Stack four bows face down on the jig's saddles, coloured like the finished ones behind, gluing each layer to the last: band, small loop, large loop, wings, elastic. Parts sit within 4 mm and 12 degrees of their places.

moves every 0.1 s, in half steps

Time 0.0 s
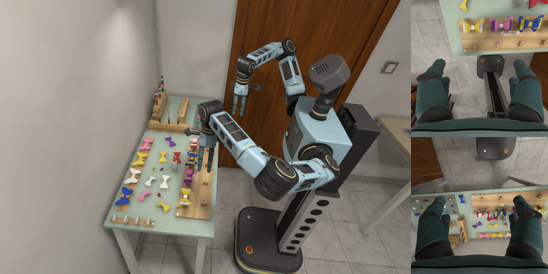C541 R553657496500600500487500401112t519434631i519566631m481566631r481434631e610600546 L512664409500600500513500599112t519566631i519434631m481434631r481566631e557620348

R502500500 L502498500
R502496500 L502496500
R502488500e498488498 L502488500e498488502
R502474500e498474498 L504474500e498476502
R504460500e498460500 L504460500e498460500
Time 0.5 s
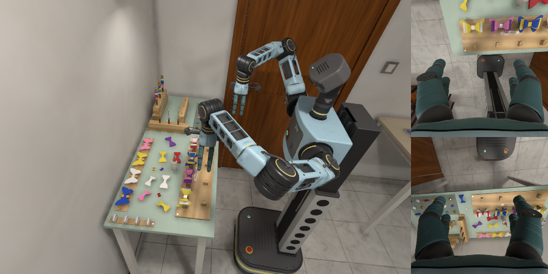C541 R552656496500600500487500401112t519434631i519566631m481566631r481434631e610598546 L512662409500600500513500599112t519566631i519434631m481434631r481566631e557619348

R504446500e498450498 L504446500e498450502
R504434500e500444498 L502434500e498444504
R502432500e500442496 L502432500e498442504
R502438500e498442496 L502438500e498444502
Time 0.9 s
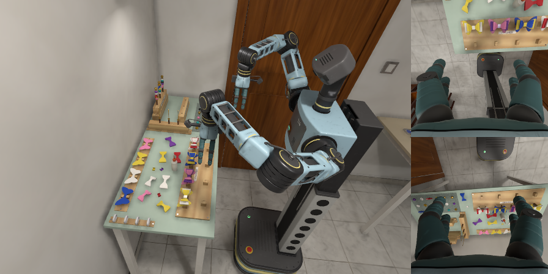C541 R553646496500600500487500401112t519434631i519566631m481566631r481434631e611590546 L512652409500600500513500599112t519566631i519434631m481434631r481566631e557610348

R502442500e498444498 L502442500e498444502
R502444500e498444498 L502444500e498444502
R502446500e496446498 L502446500e498446502
R502446500e498446498 L502446500e498446502
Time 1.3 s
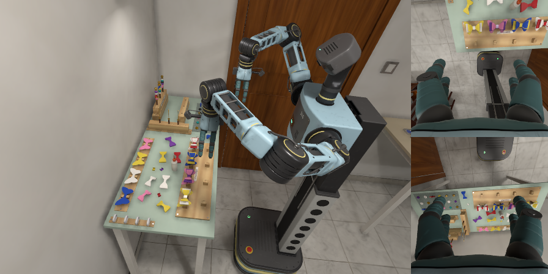C541 R553637496500600500487500401112t519434631i519566631m481566631r481434631e611581546 L512643409500600500513500599112t519566631i519434631m481434631r481566631e557601348

R502448500e496448500 L502448500e498448500
R502446500e498446500 L504446500e498446500
R504446500e498444500 L504446500e498446500
R504442498e498442498 L504442500e498444502
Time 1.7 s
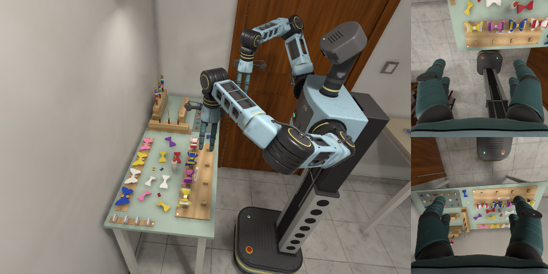C541 R552628496500600500487500401112t519434631i519566631m481566631r481434631e611572546 L512635409500600500513500599112t519566631i519434631m481434631r481566631e557592348

R504442498e498442498 L502440498e498444502
R502442500e498444498 L502442498e498444502
R502444500e498446498 L502444500e498444502
R502446500e498446498 L502446500e498446502
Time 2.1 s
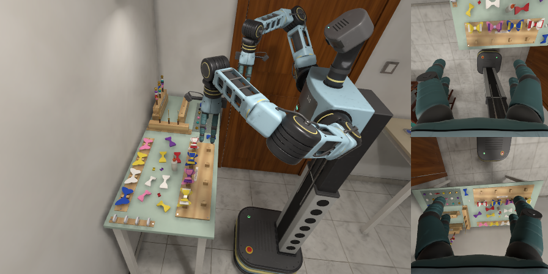C541 R553619496500600500487500401112t519434631i519566631m481566631r481434631e611563546 L512625409500600500513500599112t519566631i519434631m481434631r481566631e557583348

R502450500e496448500 L502448500e498448502
R502458500e494448501 L504458500e498450500
R504470500e494460503 L504470500e498462498
hold
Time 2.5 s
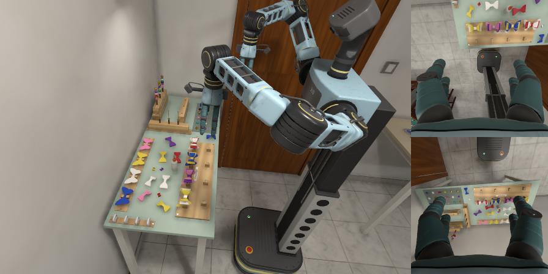C541 R552612496500600500487500401112t519434631i519566631m481566631r481434631e610554546 L512618409500600500513500599112t519566631i519434631m481434631r481566631e557575348

hold
R502496500
hold
hold
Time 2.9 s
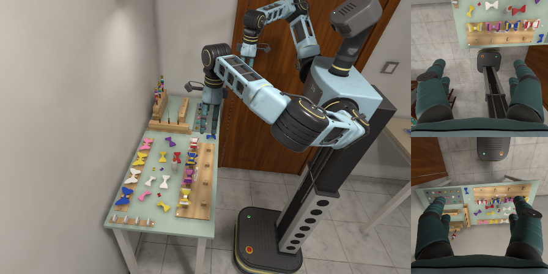C541 R552611496500600500487500401112t519434631i519566631m481566631r481434631e610553546 L512617409500600500513500599112t519566631i519434631m481434631r481566631e557574348

hold
B501500499
B505503492
B513506480
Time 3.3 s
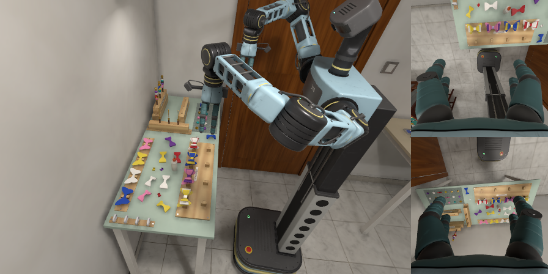C541 R553611497500600500485500401112t519434631i519566631m481566631r481434631e610553546 L511617410500600500515500599112t519566631i519434631m481434631r481566631e556574348

B522510466
B530513454
B537516444
B543518436
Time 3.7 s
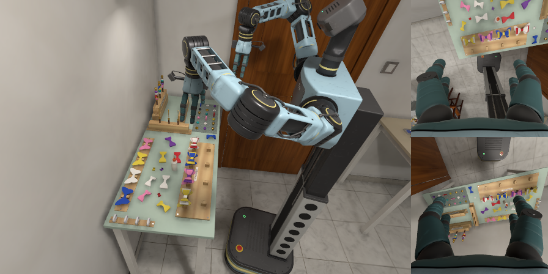C541 R548611503500600500473500404112t519434631i519566631m481566631r481434631e612553545 L497617422500600500527500596112t519566631i519434631m481434631r481566631e532574356

B547520430
B549521425
B551521423
B551521423
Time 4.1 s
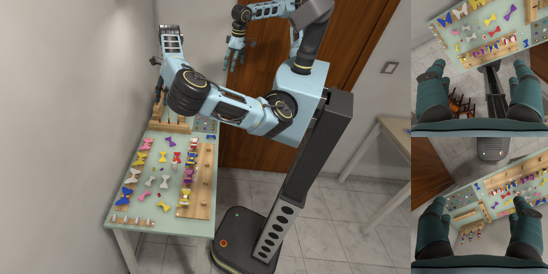C541 R542611517500600500451500413112t519434631i519566631m481566631r481434631e614553543 L472617452500600500549500587112t519566631i519434631m481434631r481566631e495574376

B550520425
B547519429
B542518436
B536516445
